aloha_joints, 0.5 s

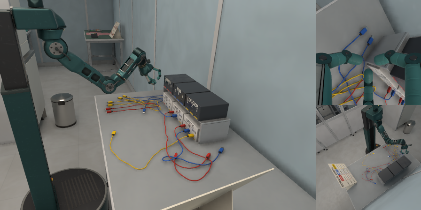R joints 1 41 96 27 -106 81, 673 2 121, 62 -23 -75, 5 -94 33, 26, tips 0 -21 136, 18 10 136, -19 11 137. Torso joints 573. Base. Camera -51 -1184 596, 48 77 -42, 86 -52 3
[0.024, 0.709, 1.675, 0.474, -1.849, 1.418, 0.17, 0.000, -0.021, 0.136, 0.018, 0.010, 0.136, -0.019, 0.011, 0.137, 0.573, 0.000, 0.000, 0.000]

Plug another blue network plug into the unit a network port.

[-0.059, 0.795, 1.450, 0.424, -1.846, 1.424, 0.17, 0.000, -0.021, 0.137, 0.018, 0.011, 0.136, -0.020, 0.011, 0.137, 0.574, 0.000, 0.000, 0.000]
